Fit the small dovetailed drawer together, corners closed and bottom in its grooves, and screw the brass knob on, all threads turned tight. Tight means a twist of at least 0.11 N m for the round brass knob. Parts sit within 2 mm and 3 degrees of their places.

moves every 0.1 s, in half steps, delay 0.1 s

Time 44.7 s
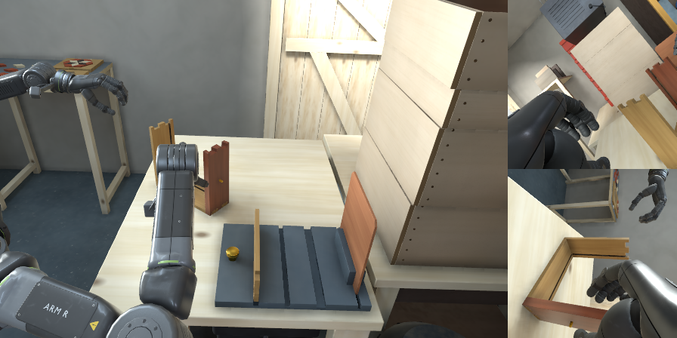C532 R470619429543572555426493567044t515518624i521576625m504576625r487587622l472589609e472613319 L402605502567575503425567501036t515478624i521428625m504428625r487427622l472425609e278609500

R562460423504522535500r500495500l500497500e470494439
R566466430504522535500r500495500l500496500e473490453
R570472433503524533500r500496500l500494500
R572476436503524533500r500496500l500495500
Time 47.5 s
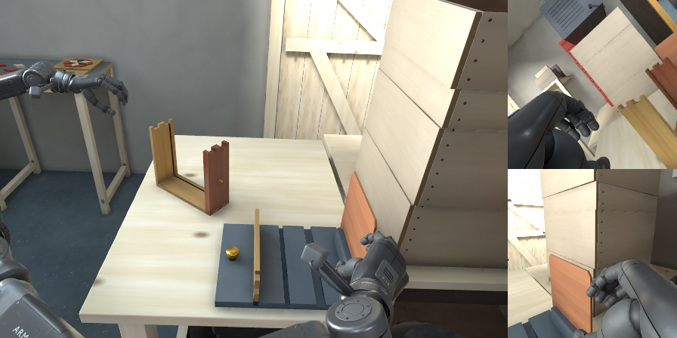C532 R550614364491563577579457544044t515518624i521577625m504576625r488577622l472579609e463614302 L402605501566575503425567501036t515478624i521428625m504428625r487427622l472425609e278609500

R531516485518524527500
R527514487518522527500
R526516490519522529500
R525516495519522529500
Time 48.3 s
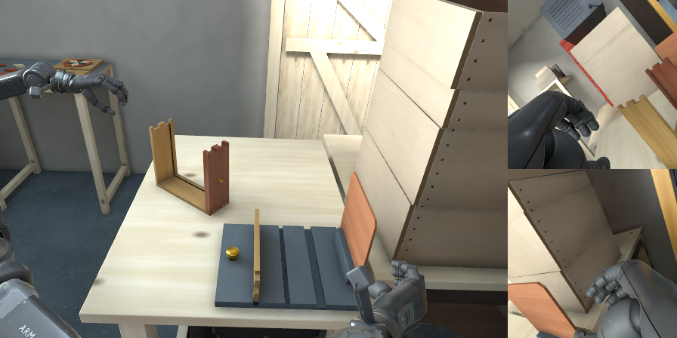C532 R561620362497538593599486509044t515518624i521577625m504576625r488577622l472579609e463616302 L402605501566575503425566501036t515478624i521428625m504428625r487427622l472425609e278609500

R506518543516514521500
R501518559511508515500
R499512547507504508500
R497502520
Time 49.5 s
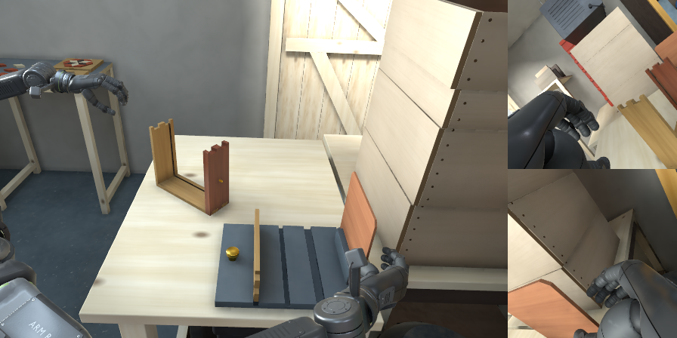C532 R563626379500528596600500500044t515518624i521577625m504576625r488577622l472579609e465618305 L402605501566575503425566501036t515478624i521428625m504428625r487427622l472425609e278609500

R498506533
R496504521
hold
R497498499
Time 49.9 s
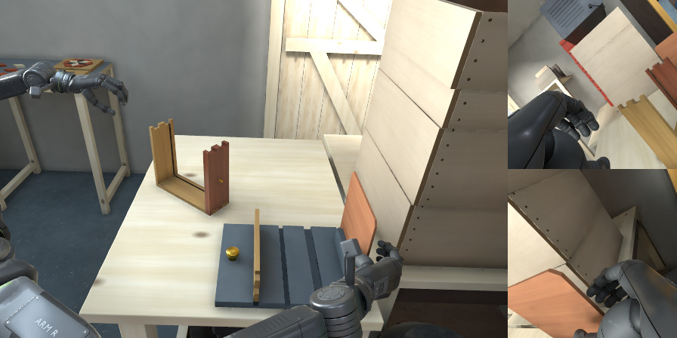C532 R562628385500528596600500500044t515518624i521577625m504576625r488577622l472579609e466619307 L402605501566575503425566501036t515478624i521428625m504428625r487427622l472425609e278609500

hold
hold
Rt500515500i500493501m499492502r500504500l500504500
Rt500522498i501485497m500486495
Rt501526496i501485497m500486495
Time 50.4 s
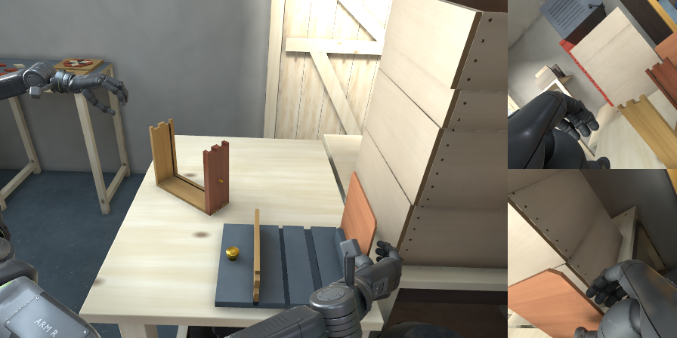C532 R562628385501528596600500499033t515525624i521573626m504572626r488579622l472581609e466619307 L402605501566575503425566501036t515478624i521428625m504428625r487427622l472425609e278609500

Rt503525493i500485496m501486494
Rt504526490i499486495m501487493
Rt505528487i499487494m500488493
Rt505527486i499487493m500488492
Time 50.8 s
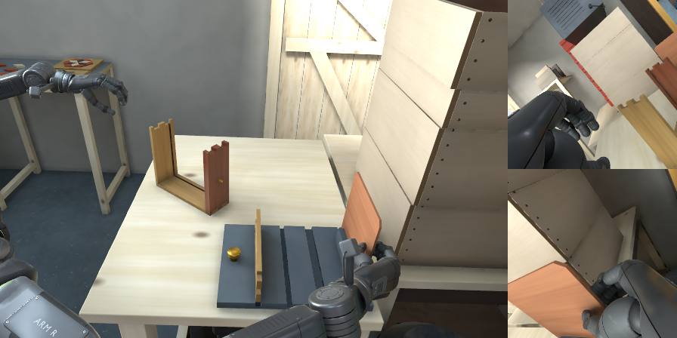C532 R562628385500528596600500500000t516543622i522558622m505558619r488580622l472583609e466619307 L402605501567575503425567501036t515478624i521428625m504428625r487427622l472425609e278609500

Rt505528486
Ri498487494
hold
hold
R499488498t506527486 L497492499
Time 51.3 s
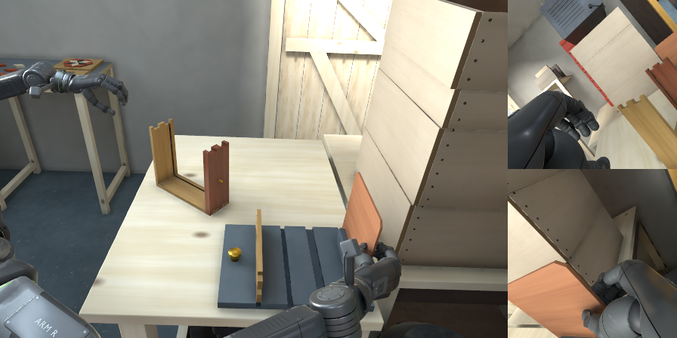C532 R562628385500528596600500500000t516544622i521558622m504558619r488580622l472583609e466619307 L402605501566575503425566501036t515478624i521428625m504428625r487427622l472425609e278609500

R497472499502500499500e499494503 L496476498502500499500e502492499
R496452498e497490506 L494456497e504484500
R495438496e495486512 L494444497e507476501
R495438496500500500500e496486518 L495442499e510474501
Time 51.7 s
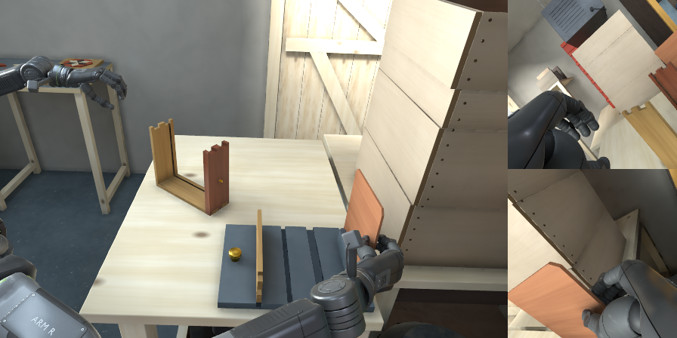C532 R562622385500527596600499500000t516544622i521558622m504558619r488580622l472583609e466618308 L401599501567574504426567501036t515478624i521428625m504428625r487427622l472425609e278608500

R497444502e498486522 L498444501e513474502
R499452503e499486523 L499454503e513478502
R499462503e498490524 L500464504e512486500
R499474503e496496530 L501476502e511490499
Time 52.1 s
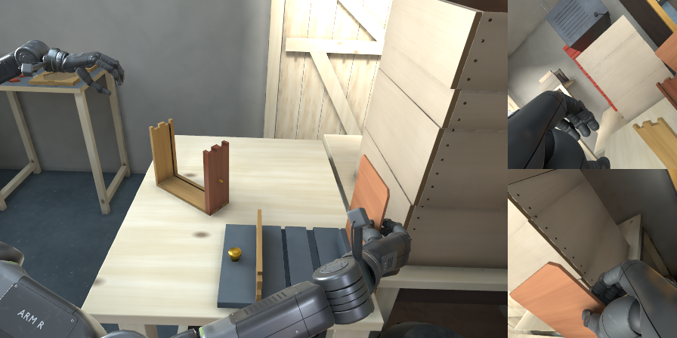C532 R562611384500528596600499500000t516544622i521558622m504557618r488581622l472583609e465615312 L401589501567574504425567501036t515478624i521428625m504428625r487427622l472425609e280603501

R498490501e499510526 L499490503e509504500
R498500501e502512515
R498502501498500501500e500508504 L498502501498500501500
hold
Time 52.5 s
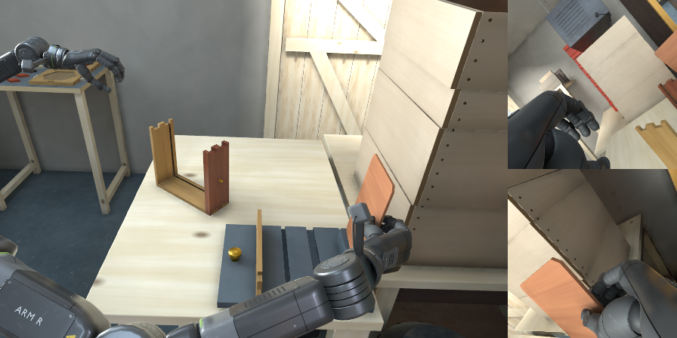C532 R562611385500528596600499500000t517544623i521559622m504556618r488581622l472583609e465616316 L402588501566575504425566501036t515478624i521428625m504428625r487427622l472425609e282602500

hold
R473474529493492488500
R450454561485484478500
R435438583480480472500
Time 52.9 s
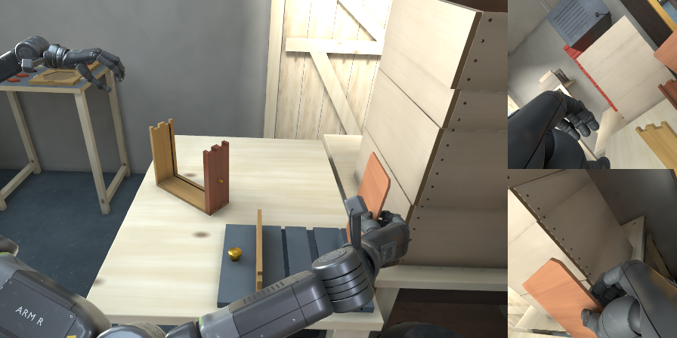C532 R560608388498531595600495503000t517544623i521559622m504556618r488581622l472583609e465616316 L402587501566575503425566501036t515478624i521428625m504428625r487427622l472425609e282602501

R437436587480480472500
R437434587480480472500
R437436587478480473500
R434436586477480472500
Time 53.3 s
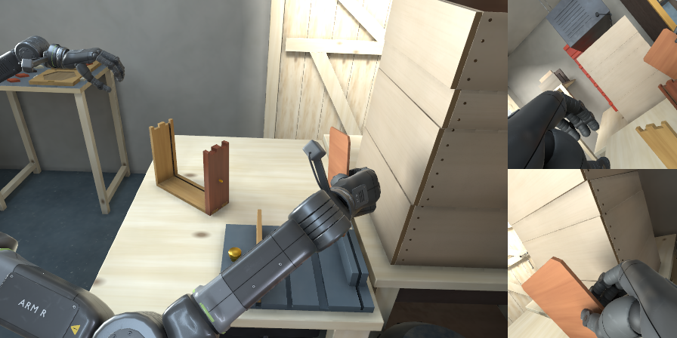C532 R547597405493546589596478519000t517544623i521559622m504556618r488581622l472583609e466613318 L402587501566575503425566501036t515478624i521428625m504428625r487427622l472425609e282602501

R435440583477482472500
R432442582477482472500e517468541
R431444581475482473500
R431446576475482473500
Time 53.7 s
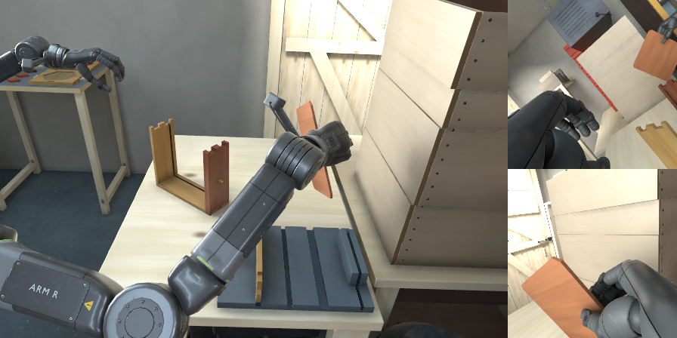C532 R535586422492561579587465535000t517544623i521559622m504556618r488581622l472583609e470608326 L402587501566575503425566501036t515478624i521428625m504428625r487427622l472425609e282602501

R428448576475484473500
R427452574474484474500
R424454573474484474500
R425458570472486475500
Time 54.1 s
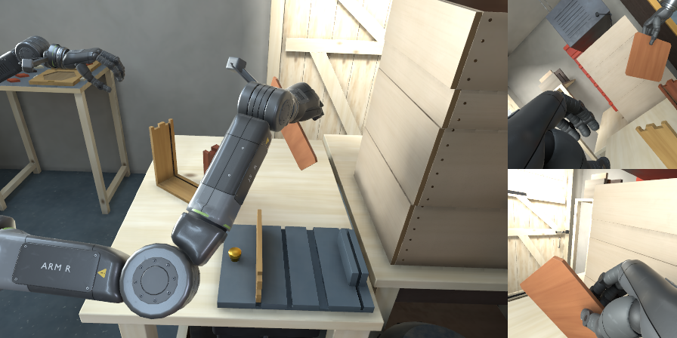C532 R521577436497576565575458552000t517544623i521559622m504556618r488581622l472583609e472601337 L402587501566575503425566501036t515478624i521428625m504428625r487427622l472425609e282602501

R422460570472486475500
R419462567470486476500e496444566
R416466566470486476500e492440567
R415470565468488477500
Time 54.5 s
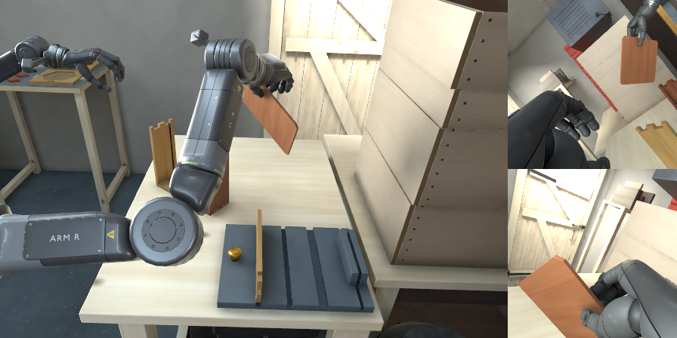C532 R506571450505587549562459567000t517544623i521559622m504556618r488581622l472583609e473591350 L402587502566575503425566501036t515478624i521428625m504428625r487427622l472425609e282602501

R410472565467490478500
R407476562465490483500
R404480562464492486500
R400484559462492490500
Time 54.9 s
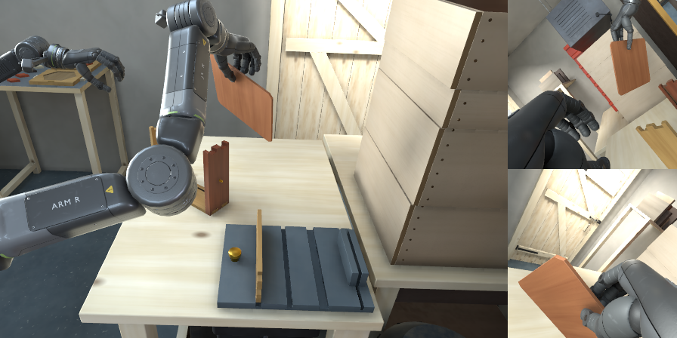C532 R488566462515595528551469580000t517544623i521559622m504556618r488581622l472583609e469579366 L402587502566575503425566501036t515478624i521428625m504428625r487427622l472425609e282602501

R401488556461494492500
R402492551462494501500
R407496546462494510500
R421496538464496518500
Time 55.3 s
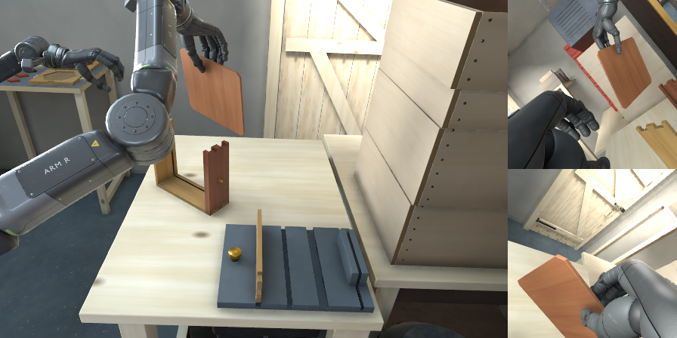C532 R469565473516599502547490588000t518544623i521559622m504556618r488581622l472583609e457567384 L401587502566575503425566501036t515478624i521428625m504428625r487427622l472425609e282602501

R437498531471496521500e406446574
R463498516481498515500e432462543
R488496502
hold
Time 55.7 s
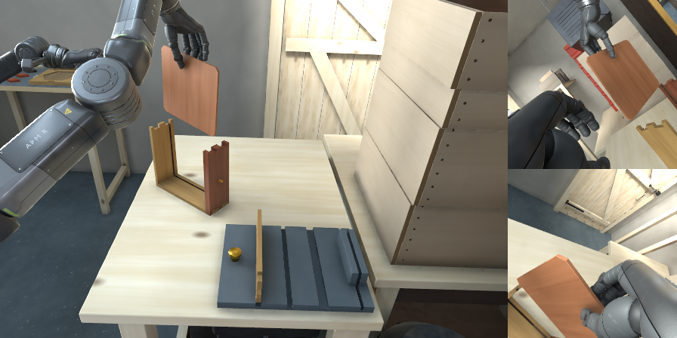C532 R457565478505599484545512589000t518544623i521559622m504556618r488581622l472583609e440557398 L401587502567575503425567501036t515478624i521428625m504428625r487427622l472425609e282603501

hold
hold
hold
R499516498496496493500
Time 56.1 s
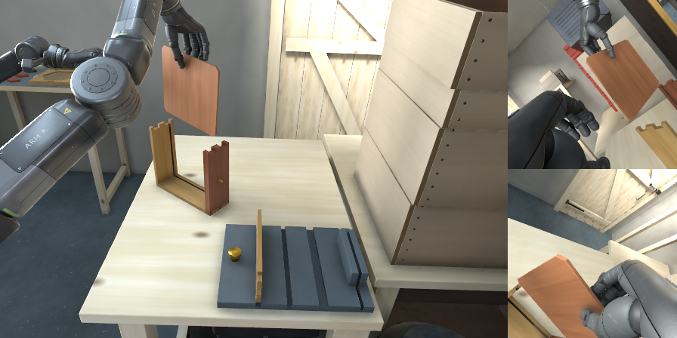C532 R458565478505599485545511589000t518544623i521559622m504556618r488581622l472583609e440557398 L402587502566575503425566501036t515478624i521428625m504428625r487427622l472425609e282603501

R501530497490492487500
R502528496
hold
hold
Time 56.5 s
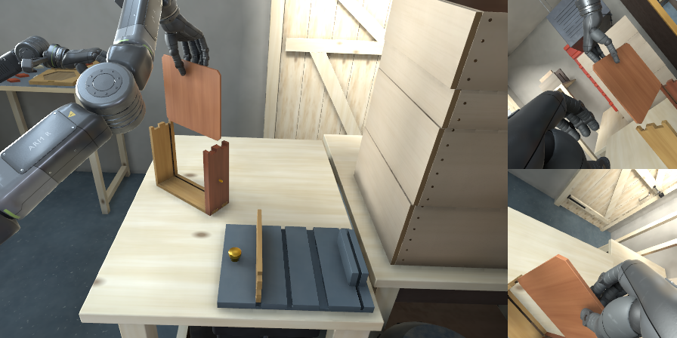C532 R458570478511597481542513590000t518544623i521559622m504556618r488581622l472583609e441559399 L401587502566575503425566501036t515478624i521428625m504428625r487427622l472425609e282603501

hold
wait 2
R501498495499500498500
hold
hold
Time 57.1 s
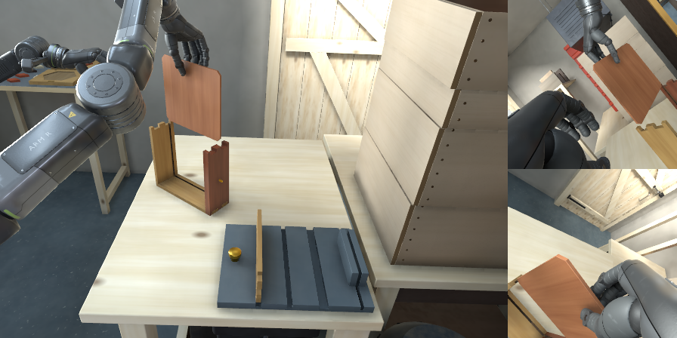C532 R458570478512597480542513590000t518544623i521559622m504556618r488581622l472583609e441559399 L401587502566575503425567501036t515478624i521428625m504428625r487427622l472425609e282603501

hold
R499506494
R501516493
R501514495
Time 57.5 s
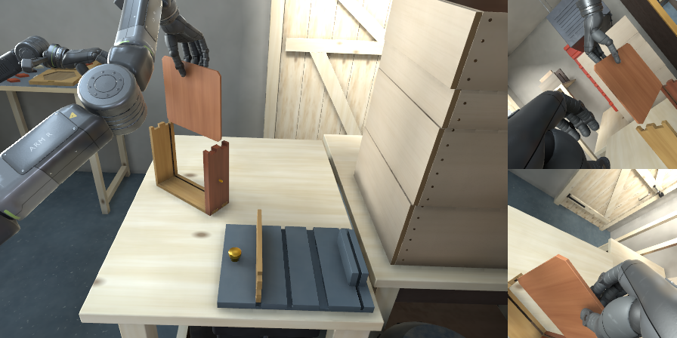C532 R458571478512597480542513590000t518544623i521559622m504556618r488581622l472583609e442560398 L401587502567575503425567501036t515478624i521428625m504428625r487427622l472425609e282603501

hold
hold
hold
R498502497
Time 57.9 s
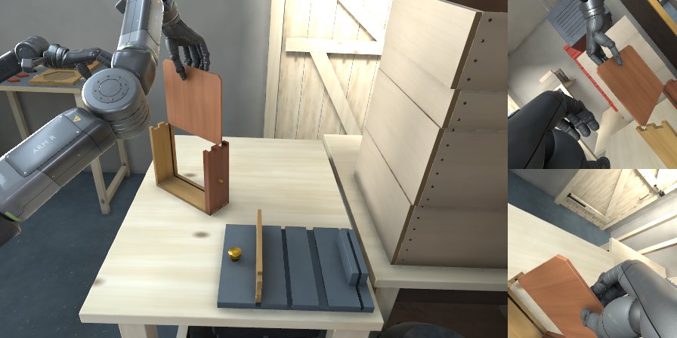C532 R459572477512597480542513590000t518544623i521559622m504556618r488581622l472583609e443561398 L402587502566575503425566501036t515478624i521428625m504428625r487427622l472425609e282603501

R499506498
R501510497
R500512496
R500512496
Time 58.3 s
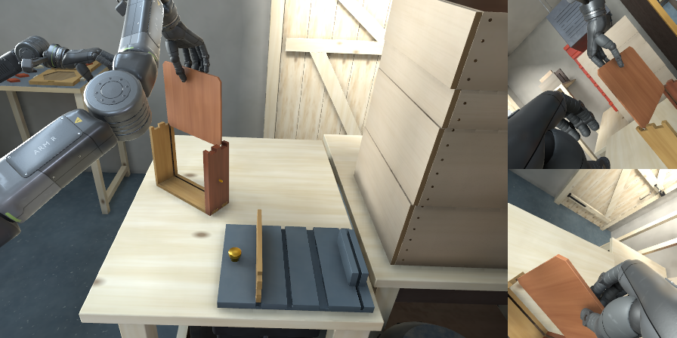C532 R458574478512597480543513590000t518544623i521559622m504556618r488581622l472583609e444562398 L401587502566575503425566501036t515478624i521428625m504428625r487427622l472425609e282603501

R498510497
R498506497
hold
hold
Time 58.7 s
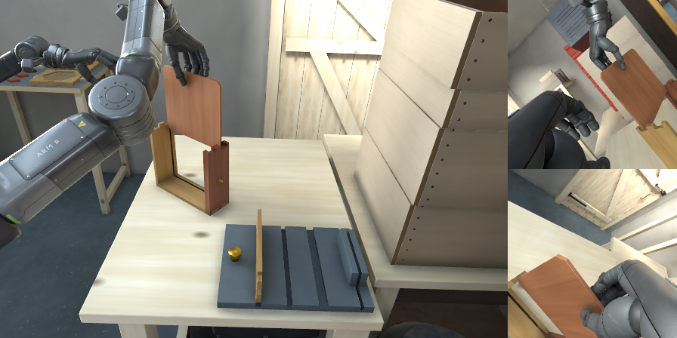C532 R458576478512597480542513590000t518544623i521559622m504556618r488581622l472583609e446564397 L401587502566575503425567501036t515478624i521428625m504428625r487427622l472425609e282603501

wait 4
R501522497
R502548496
R502578496
R502590496e536554486
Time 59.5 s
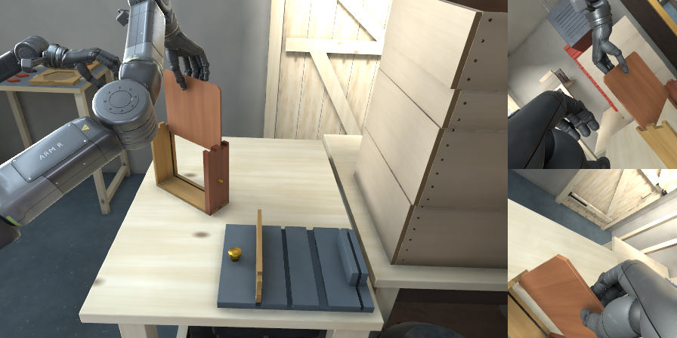C532 R458581478512597480542513590000t518544623i521559622m504556618r488581622l472583609e448567396 L401587502567575503425567501036t515478624i521428625m504428625r487427622l472425609e282603501

R501602497e533558486
R498600497e528558489
R498600497e524558489
R501594497
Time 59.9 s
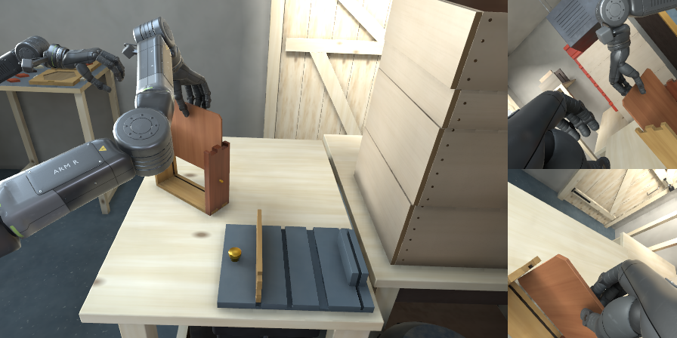C532 R459600478512597480543513590000t518544623i521559622m504556618r488581622l472583609e455579393 L402587502566575503425567501036t515478624i521428625m504428625r487427622l472425609e282603501

R501572497500500500500
R500552496
R500530496
R501520497
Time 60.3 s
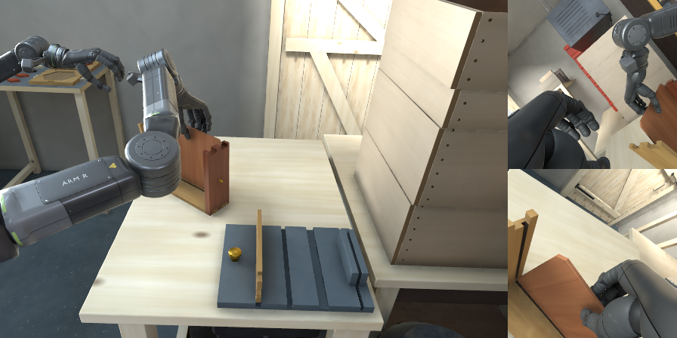C532 R459616478512597480542513590000t518544623i521559622m504556618r488581622l472583609e458588391 L402587502566575503425566501036t515478624i521428625m504428625r487427622l472425609e282603501

R501510497
hold
hold
R497508499
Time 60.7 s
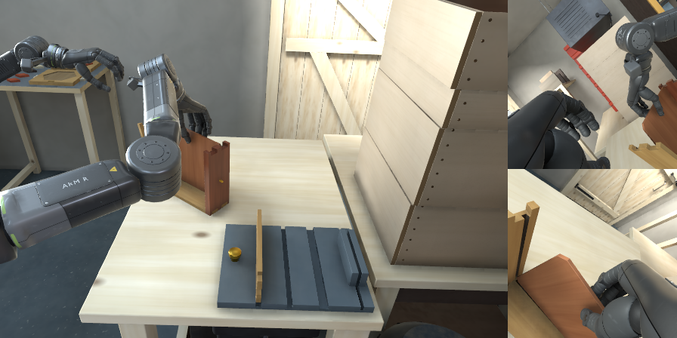C532 R459618477512597481543512590000t518544623i521559622m504555617r488581622l472583609e458589391 L401587501567575503425567501036t515478624i521428625m504428625r487427622l472425609e282603501

hold
R494506501497498499500
R490502506495498499500
R491504508496498498500
